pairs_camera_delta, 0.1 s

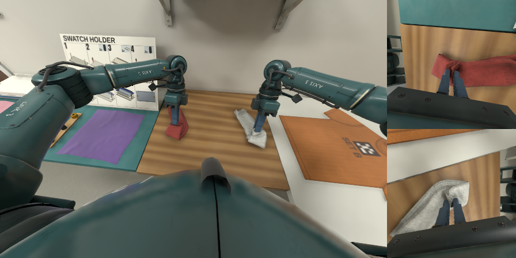R 255 -5 515, -6 87 50, -15 48 -86, 11. L -75 -35 541, -7 86 50, 19 -48 86, 10. Base. Camera 1281, 0 -62 -78

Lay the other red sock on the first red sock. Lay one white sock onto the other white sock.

R: position x=+0 y=+0 z=+0 rotation rx=+0.2 ry=+0.1 rz=-0.1 grip=+28 | L: position x=+0 y=+0 z=+0 rotation rx=+0.2 ry=+0.0 rz=-0.1 grip=+28 | base forward=+0 left=+0 turn_left=+0.0
